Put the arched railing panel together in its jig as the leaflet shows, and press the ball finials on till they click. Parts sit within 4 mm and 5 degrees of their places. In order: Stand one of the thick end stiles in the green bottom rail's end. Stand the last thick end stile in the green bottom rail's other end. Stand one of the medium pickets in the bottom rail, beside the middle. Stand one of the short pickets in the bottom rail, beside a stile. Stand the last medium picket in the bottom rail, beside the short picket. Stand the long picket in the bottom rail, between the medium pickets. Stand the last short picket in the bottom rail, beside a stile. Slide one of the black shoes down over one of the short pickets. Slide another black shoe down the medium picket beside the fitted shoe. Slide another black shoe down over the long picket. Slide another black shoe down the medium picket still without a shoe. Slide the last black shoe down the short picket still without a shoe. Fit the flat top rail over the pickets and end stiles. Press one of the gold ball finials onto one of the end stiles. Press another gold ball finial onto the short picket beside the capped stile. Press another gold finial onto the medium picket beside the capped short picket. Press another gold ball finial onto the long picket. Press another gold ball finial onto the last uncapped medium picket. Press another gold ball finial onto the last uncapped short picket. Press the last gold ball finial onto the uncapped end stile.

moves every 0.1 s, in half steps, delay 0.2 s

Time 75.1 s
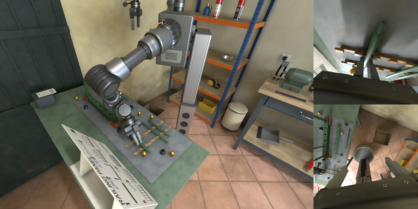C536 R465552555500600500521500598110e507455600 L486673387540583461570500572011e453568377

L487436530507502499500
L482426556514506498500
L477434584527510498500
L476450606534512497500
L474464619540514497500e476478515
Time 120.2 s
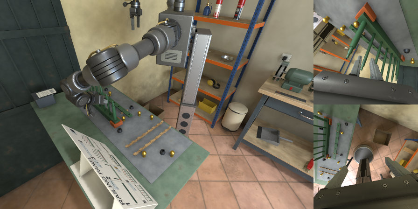C536 R465552555500600500521500598110e507455600 L430629429525565572403520515024e465546362

L572494455456480462500
L586522446454480463523
L595544441457480466500
L596556443461480470500
L594564444462480475500
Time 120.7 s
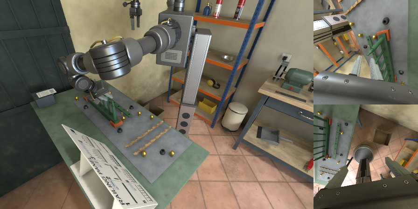C536 R465552555500600500521500598110e507455600 L443620421537577552414550486024e469540359

L590566445465482478500
L590566445463482479500
L590566445464482481500
L592564444462482480500e512508495
L590560442460482482500
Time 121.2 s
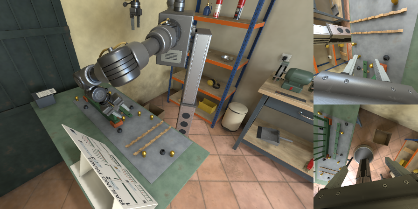C536 R465552555500600500521500598110e507455600 L466635407547582534431558456047e476544356

L592554441456480483500
L598550438453478483500
L599542440450476483500
L596532440446476484500
L590518442444476485500
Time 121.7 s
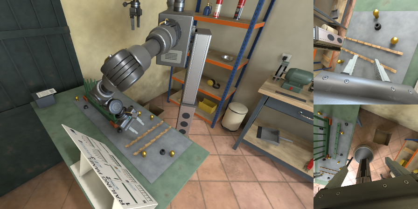C536 R465552555500600500521500598110e507455600 L489650393556582514450547427047e478547355

L584508445444478488500
L577506451448480489500
L568512459457482493500e498530507
L550520472469488495500
L529530485
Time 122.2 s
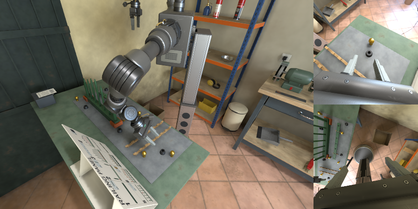C536 R465552555500600500521500598110e507455600 L509655380565576492469516406047e478552356

L509526495
hold
hold
hold
hold
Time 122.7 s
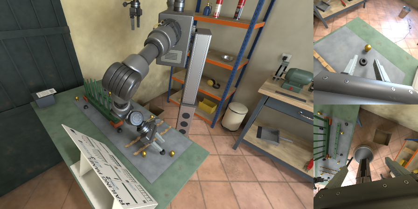C536 R465552555500600500521500598110e507455600 L517660375568572483476500403047e476557358

L506510500
L511522501
L514536501e499530508
L513542499
L511542498
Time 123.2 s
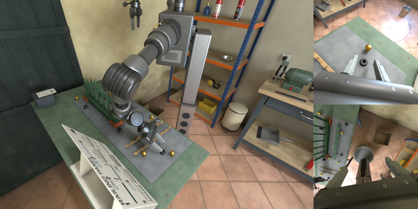C536 R465552555500600500521500598110e507455600 L518662375568572483476500403047e476558359

L509536498
L507528499
L506520500
L503510500
L500504500
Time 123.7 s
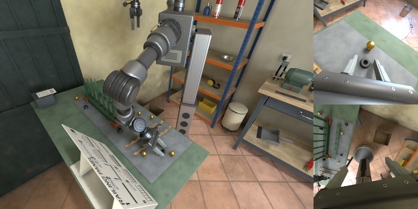C536 R465552555500600500521500598110e507455600 L521671375568572483476500403047e474566361

hold
L500500500498500501460
L500500500498500501460
L500500500500500500460
L500500500500500500460
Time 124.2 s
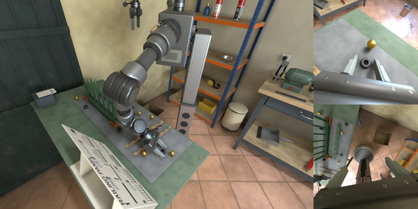C536 R465552555500600500521500598110e507455600 L521672375567572483476500403047e474567362

L500500500500500500470
hold
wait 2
L496478501
L490458506
L474436522500494503500
